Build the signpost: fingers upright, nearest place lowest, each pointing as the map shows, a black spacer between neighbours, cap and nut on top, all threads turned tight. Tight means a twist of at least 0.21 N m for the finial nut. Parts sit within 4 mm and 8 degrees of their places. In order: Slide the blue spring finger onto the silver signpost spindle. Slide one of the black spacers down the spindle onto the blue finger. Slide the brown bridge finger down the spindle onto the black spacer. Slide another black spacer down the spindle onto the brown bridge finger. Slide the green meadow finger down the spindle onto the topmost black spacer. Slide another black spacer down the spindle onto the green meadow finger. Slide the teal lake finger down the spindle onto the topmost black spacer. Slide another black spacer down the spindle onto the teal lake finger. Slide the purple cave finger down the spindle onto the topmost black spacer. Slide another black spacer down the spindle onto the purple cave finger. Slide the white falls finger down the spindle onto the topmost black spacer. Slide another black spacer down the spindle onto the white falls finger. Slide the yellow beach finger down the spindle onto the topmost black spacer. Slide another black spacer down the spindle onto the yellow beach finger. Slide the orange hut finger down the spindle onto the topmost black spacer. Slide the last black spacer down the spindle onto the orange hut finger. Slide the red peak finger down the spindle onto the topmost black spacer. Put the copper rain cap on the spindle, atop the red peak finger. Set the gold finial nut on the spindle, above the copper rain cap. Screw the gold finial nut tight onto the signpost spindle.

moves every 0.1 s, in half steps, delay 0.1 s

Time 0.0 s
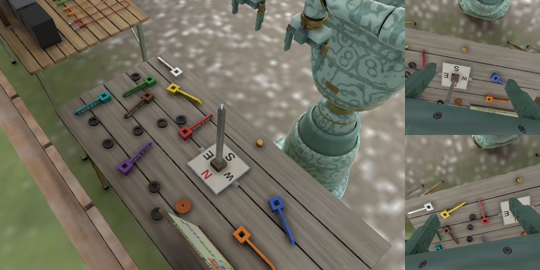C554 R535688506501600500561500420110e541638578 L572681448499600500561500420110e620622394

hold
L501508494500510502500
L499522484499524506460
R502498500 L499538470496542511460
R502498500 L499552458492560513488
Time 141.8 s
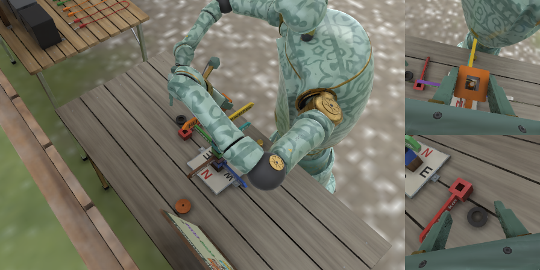C554 R473774481492567426401500510068e521713574 L513698421549577542564501423044e534679350

hold
R500520486 L500510500
R498540474 L502522500e503504495
R498560476 L502530500
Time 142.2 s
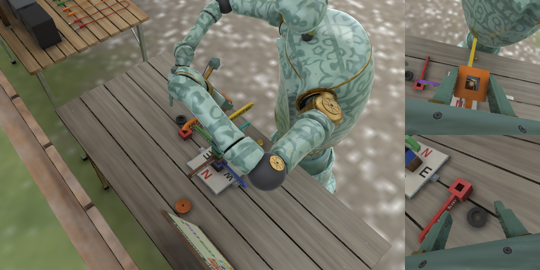C554 R473775480492567426401500510068e521714573 L513699421549577541564501423044e534680349

R500568486 L502536500
R501556494 L500552500
R500536498 L500562500
R500518500 L502554500
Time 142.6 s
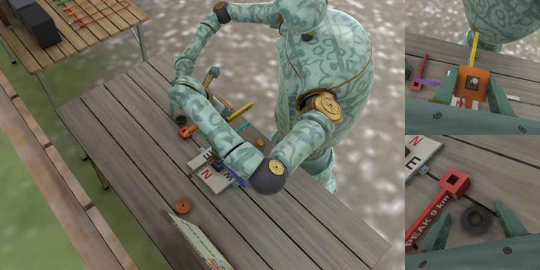C554 R473788477493567426400500510068e520722567 L513708421549577542564501423044e534683348

R500504502500500500460 L502536500500500502524
R500500502500500500460 L502518500
R500500500500500500460
R500500500500500500490 L500500500
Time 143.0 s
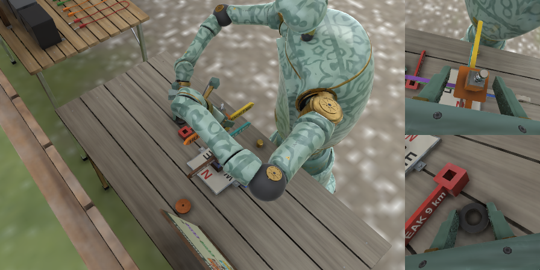C554 R473791477493567426400500510045e520724567 L513717421548577542564502423068e535687346

R502500500500500500490
R502500500500500500490
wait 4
R500474500 L490482491
R502444500 L479464481
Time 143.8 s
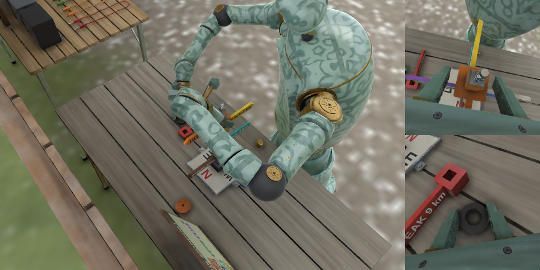C554 R473791477493567426400500510045e520724567 L513717421548577542564502423068e535687346

R503410495e493436517 L467448471498498500500
R509390490502498500500 L461440460498494500500
R514378484502494502500 L464450439492484501500
R520378474504492501500 L469468422484474503500
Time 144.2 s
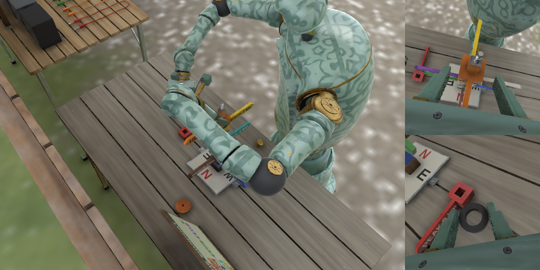C554 R473773476493568427401500510045e518712570 L506707415547577542565501424068e534682348

R527378465504490501500 L471482408475470508500
R530380459505490503500 L470494402468474513500
R531382454505488503500 L473500419472482515500
R531384452505486503500e491426467 L479502449482490511500
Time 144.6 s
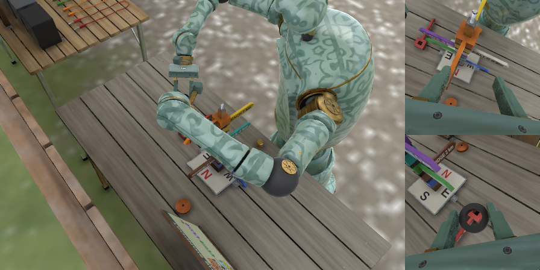C554 R478747469496570428400498504045e517695569 L499702396535586537579494439068e541677345

R530382448503486506500 L488502474489496506500
R528384447501486506500
R531388444499484504500
R535388440496482503500 L502500500
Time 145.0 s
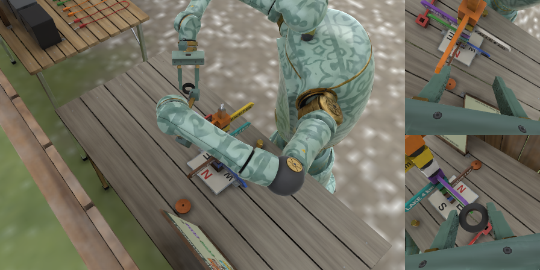C554 R484721457501572430400494493045e515680561 L496702389529591531582493444068e543675344

R542394432496480501500
R548400425496478499500
R556412420495476497500
R561424417495472495500
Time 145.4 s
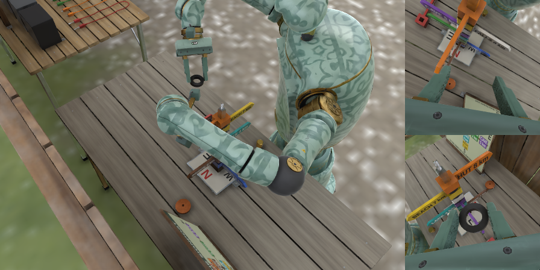C554 R493698443511570430403493478045e513670547 L496703388529591530582493444068e543675344

R567440414497470492500
R565460416498472490500
R552496435499478492500
R536530458499484494500e495516456
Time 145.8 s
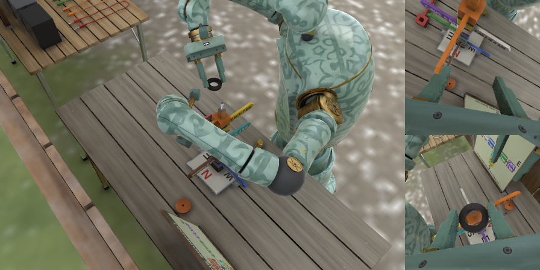C554 R506684424530568433409498458045e513666527 L496703388529591530582493444068e543675344

R517548481
R505554495
R502550502
R500542502
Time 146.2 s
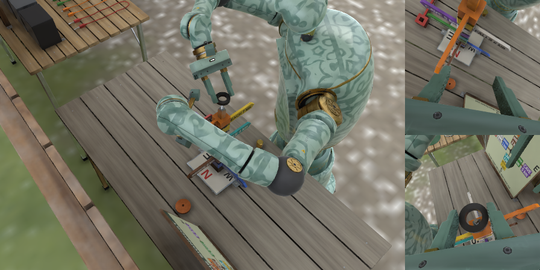C554 R511693418536567435412500452045e511670522 L496703388529591530582493444068e543675344

R500524500
hold
hold
R502498502
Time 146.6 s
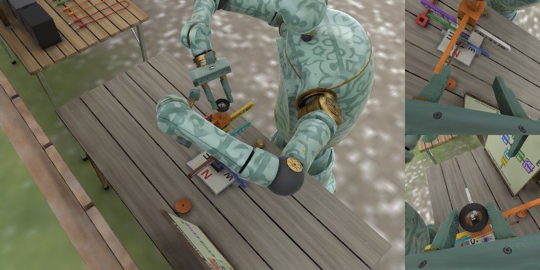C554 R511699418536567435412500452045e509674523 L496703388529591531582493444068e543675344

hold
hold
R500512500
R502528500
R502542502
